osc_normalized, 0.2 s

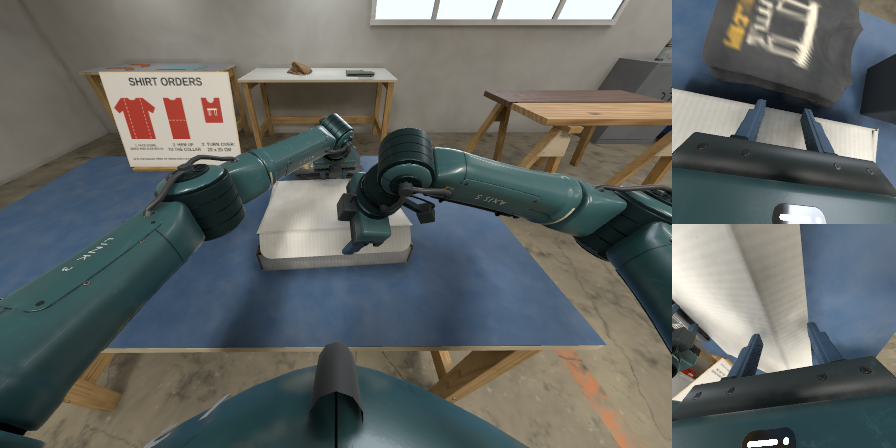R 431 -22 115, 36 28 -89, -92 -7 -39, 63. L 720 8 78, 58 4 -81, 7 -100 1, 50. Base. Head 0 42. Camera 113 0 425, 74 0 -67, 0 -100 0

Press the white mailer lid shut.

[0.000, 0.000, 0.000, 0.000, 0.000, 0.000, -0.14, 0.000, 0.000, 0.000, 0.000, 0.000, 0.000, 0.09, 0.000, 0.000, 0.000, 0.000, 0.000]
